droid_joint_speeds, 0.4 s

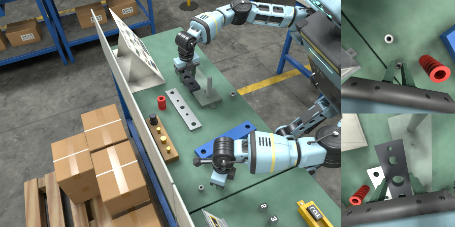R joints 131 23 -111 55 -72 84 -73, 664 -232 933, 0 0 -100, -98 -21 0, 56. L joints 121 30 -100 50 97 -84 -14, 672 316 882, 0 1 -100, -56 -83 -1, 18. Torso joints 381. Base. Camera 878 765 1811, -8 -67 -74, -98 19 -7

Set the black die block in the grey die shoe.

[-0.04, -0.01, -0.03, -0.02, 0.01, -0.05, -0.01, 0.58, 0.00, 0.00, 0.00, -0.01, 0.00, 0.00, 0.00, 1.00, 0.001, 0.000, 0.000, 0.000]
